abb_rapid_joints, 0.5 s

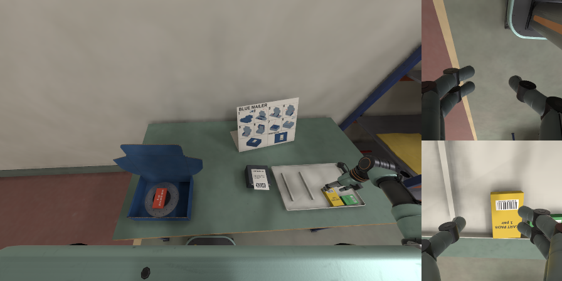R joints 1 54 66 57 -78 62, 379 -624 883, 0 1 -100, 13 -99 -1, 68, tips 0 -43 145, 12 42 146, -12 42 146. L joints -64 8 91 7 -40 90, -145 285 701, -24 0 -97, 0 -100 0, 44, tips 0 31 145, 12 -30 147, -12 -30 147. Torso joints 840. Base. Head 0 52. Camera 125 -1 1596, 62 0 -78, 0 -100 0
T_ROB_R: MoveAbsJ [1.0,54.4,65.8,57.0,-77.5,62.5], vmax, fine, tool0;
T_ROB_R: g_MoveTo 68.1;
T_ROB_R: Set_thumb [0.0,-43.3,145.5];
T_ROB_R: Set_index [11.5,41.7,146.4];
T_ROB_R: Set_middle [-11.5,42.1,146.4];
T_ROB_L: MoveAbsJ [-64.1,7.8,90.7,7.5,-40.5,90.4], vmax, fine, tool0;
T_ROB_L: g_MoveTo 44.3;
T_ROB_L: Set_thumb [0.0,31.3,145.4];
T_ROB_L: Set_index [11.5,-30.1,146.5];
T_ROB_L: Set_middle [-11.5,-30.2,146.9];
Set_torso [840.2];
Set_base [0.0,0.0,0.0];
Set_head [0.0,51.5];

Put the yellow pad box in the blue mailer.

T_ROB_R: MoveAbsJ [5.0,53.3,59.0,55.2,-76.6,56.8], vmax, fine, tool0;
T_ROB_R: g_MoveTo 68.3;
T_ROB_R: Set_thumb [0.0,-43.6,145.5];
T_ROB_R: Set_index [11.5,42.0,146.4];
T_ROB_R: Set_middle [-11.5,42.4,146.4];
T_ROB_L: MoveAbsJ [-64.1,7.8,90.7,7.4,-40.5,90.5], vmax, fine, tool0;
T_ROB_L: g_MoveTo 44.5;
T_ROB_L: Set_thumb [0.0,31.4,145.3];
T_ROB_L: Set_index [11.5,-30.2,146.5];
T_ROB_L: Set_middle [-11.5,-29.5,146.8];
Set_base [-0.1,0.0,0.0];
Set_head [-0.1,51.5];
